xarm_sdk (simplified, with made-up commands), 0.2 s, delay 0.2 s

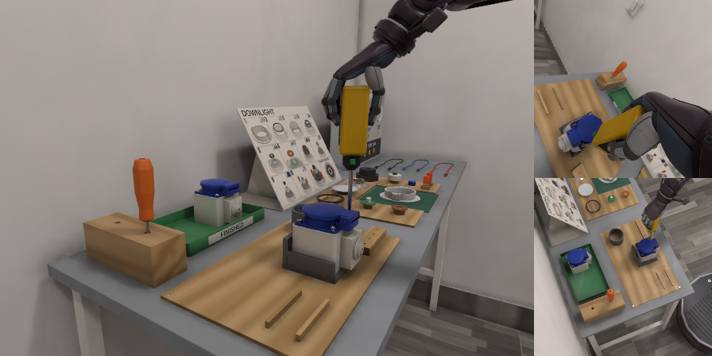R 292 -422 253, -1 -6 -100, 99 10 -1, 37, tips 12 14 104, 16 63 105, 3 65 105, -11 65 102, -23 60 92. Base. Camera 268 138 283, 28 -93 -23, -96 -29 0
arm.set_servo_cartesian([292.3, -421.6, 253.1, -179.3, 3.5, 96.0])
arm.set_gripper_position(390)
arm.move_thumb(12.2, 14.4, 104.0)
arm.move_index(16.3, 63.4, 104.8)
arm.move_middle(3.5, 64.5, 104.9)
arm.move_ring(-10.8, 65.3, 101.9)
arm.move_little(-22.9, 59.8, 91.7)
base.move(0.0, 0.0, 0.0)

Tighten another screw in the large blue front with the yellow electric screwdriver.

arm.set_servo_cartesian([292.2, -421.5, 248.3, -179.0, 3.3, 96.1])
arm.set_gripper_position(228)
arm.move_thumb(12.7, 35.4, 99.2)
arm.move_index(16.3, 53.3, 102.9)
arm.move_middle(3.9, 58.4, 103.8)
arm.move_ring(-10.5, 61.5, 101.3)
arm.move_little(-22.8, 59.7, 91.7)
base.move(-0.1, 0.0, 0.0)
